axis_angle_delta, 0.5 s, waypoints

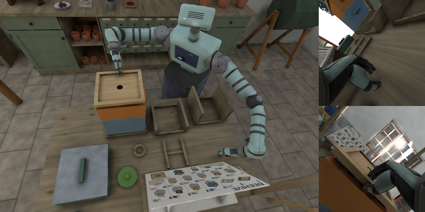R 606 -168 375, 32 34 -89, 61 64 47, 15, tips 13 25 105, 20 52 106, 6 52 107. L 491 550 49, 0 0 -100, -49 87 0, 31, tips 12 -18 104, 18 -61 105, 4 -61 105. Base. Camera 1014 343 985, -50 -28 -82, -59 80 8

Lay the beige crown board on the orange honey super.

right position: -0.2 0.1 -0.9; rotation: -0.49 -0.87 0.01 0.6; gripper: 0.0; thumb: 0.2 1.7 -0.5; index: -0.1 -0.9 -0.3; middle: -0.1 -1.1 -0.6
left position: 0.0 0.0 0.0; gripper: 3.1; thumb: 0.0 0.1 0.0
base: 0.0 0.0 0.0
